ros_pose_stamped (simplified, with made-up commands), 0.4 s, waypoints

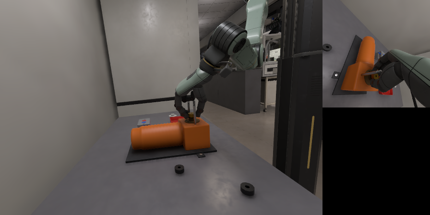R 429 432 127, -4 -34 -94, 99 -10 -1, 20, tips 20 37 148, 30 76 149, 8 75 149, -13 49 76. Camera 391 964 260, 27 -94 -19, -96 -26 -10
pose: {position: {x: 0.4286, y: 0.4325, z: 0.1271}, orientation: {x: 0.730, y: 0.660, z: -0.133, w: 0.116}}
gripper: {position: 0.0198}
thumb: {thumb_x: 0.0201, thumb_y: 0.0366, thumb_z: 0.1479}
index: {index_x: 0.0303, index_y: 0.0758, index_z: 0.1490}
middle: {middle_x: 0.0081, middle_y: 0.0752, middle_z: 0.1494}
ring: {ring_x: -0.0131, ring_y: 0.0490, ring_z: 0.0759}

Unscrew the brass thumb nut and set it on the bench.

pose: {position: {x: 0.4279, y: 0.4307, z: 0.1274}, orientation: {x: 0.479, y: 0.860, z: -0.089, w: 0.153}}
gripper: {position: 0.0040}
thumb: {thumb_x: 0.0216, thumb_y: 0.0594, thumb_z: 0.1402}
index: {index_x: 0.0292, index_y: 0.0663, index_z: 0.1461}
middle: {middle_x: 0.0071, middle_y: 0.0638, middle_z: 0.1444}
ring: {ring_x: -0.0131, ring_y: 0.0488, ring_z: 0.0719}
